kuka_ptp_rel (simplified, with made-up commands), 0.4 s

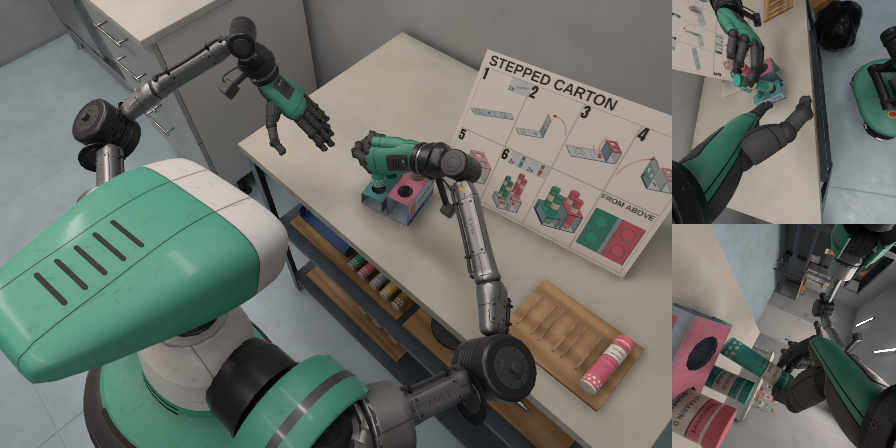R joints 82 28 -57 86 -58 58 48, 584 82 156, 54 77 -34, -82 57 -1, 23, tips 15 27 124, 24 65 125, 6 65 125, -10 42 56, -22 42 51. L joints 110 63 -72 102 105 -96 -24, 489 259 162, -13 30 -94, -38 86 33, 62, tips 90 -72 73, 27 -144 97, 4 -153 102, -18 -144 98, -39 -125 83. Torso joints 146. Base. Camera 59 -368 878, 37 44 -82, 65 -75 -10

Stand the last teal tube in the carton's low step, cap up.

R: PTP_REL {A1 -0.63, A2 0.15, A3 -0.36, A4 0.10, A5 -0.27, A6 0.09, A7 -0.62}
R: GRIP(8.1)
L: GRIP(61.8)
